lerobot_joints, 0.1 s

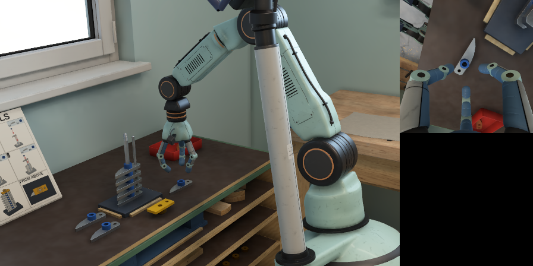R joints -15 15 105 -3 50 6, 428 118 82, -1 0 -100, 98 20 -1, 54, tips 0 -35 147, 31 18 147, -30 17 146. Torso joints 161. Base. Camera -809 1021 707, 74 -59 -32, -63 -77 -4
{"j1.pos": -15.1, "j2.pos": 14.6, "j3.pos": 105.1, "j4.pos": -3.4, "j5.pos": 50.0, "j6.pos": 5.6, "grip.pos": 38, "thumb_x.pos": 0.0, "thumb_y.pos": -35.4, "thumb_z.pos": 147.0, "index_x.pos": 30.6, "index_y.pos": 17.6, "index_z.pos": 146.6, "middle_x.pos": -30.4, "middle_y.pos": 17.0, "middle_z.pos": 146.4, "t1.pos": 161.4, "forward.pos": 0.0, "left.pos": 0.0, "turn_left.pos": 0.0}

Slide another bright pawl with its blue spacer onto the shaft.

{"j1.pos": -15.1, "j2.pos": 15.2, "j3.pos": 105.6, "j4.pos": -3.7, "j5.pos": 48.7, "j6.pos": 5.8, "grip.pos": 38, "thumb_x.pos": 0.0, "thumb_y.pos": -35.3, "thumb_z.pos": 147.0, "index_x.pos": 31.0, "index_y.pos": 17.9, "index_z.pos": 146.5, "middle_x.pos": -30.8, "middle_y.pos": 17.1, "middle_z.pos": 146.5, "t1.pos": 161.4, "forward.pos": -0.1, "left.pos": -0.1, "turn_left.pos": 0.0}
